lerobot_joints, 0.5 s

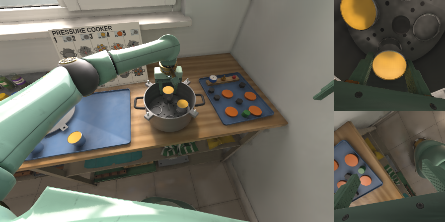R joints 87 77 -63 113 -135 132 77, 419 -400 1029, 0 1 -100, -100 -1 0, 110. L joints 86 10 -83 59 109 -105 -86, 595 66 869, 1 -1 -100, -21 98 -1, 53. Torso joints 290. Base. Head 8 54. Camera 158 10 1316, 58 8 -81, 14 -99 0
{"right_j1.pos": 87.3, "right_j2.pos": 76.8, "right_j3.pos": -63.3, "right_j4.pos": 112.7, "right_j5.pos": -134.7, "right_j6.pos": 131.8, "right_j7.pos": 77.2, "right_grip.pos": 100, "left_j1.pos": 85.8, "left_j2.pos": 9.5, "left_j3.pos": -83.1, "left_j4.pos": 58.8, "left_j5.pos": 109.1, "left_j6.pos": -104.6, "left_j7.pos": -86.0, "left_grip.pos": 48, "t1.pos": 290.1, "forward.pos": 0.0, "left.pos": 0.0, "turn_left.pos": 0.0, "pan.pos": 8.1, "tilt.pos": 54.1}

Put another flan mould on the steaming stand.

{"right_j1.pos": 87.3, "right_j2.pos": 76.8, "right_j3.pos": -63.3, "right_j4.pos": 112.7, "right_j5.pos": -134.7, "right_j6.pos": 131.8, "right_j7.pos": 77.1, "right_grip.pos": 100, "left_j1.pos": 83.0, "left_j2.pos": 8.4, "left_j3.pos": -83.2, "left_j4.pos": 55.9, "left_j5.pos": 105.4, "left_j6.pos": -101.2, "left_j7.pos": -89.0, "left_grip.pos": 39, "t1.pos": 290.1, "forward.pos": 0.1, "left.pos": -0.1, "turn_left.pos": 0.0, "pan.pos": 8.0, "tilt.pos": 54.1}
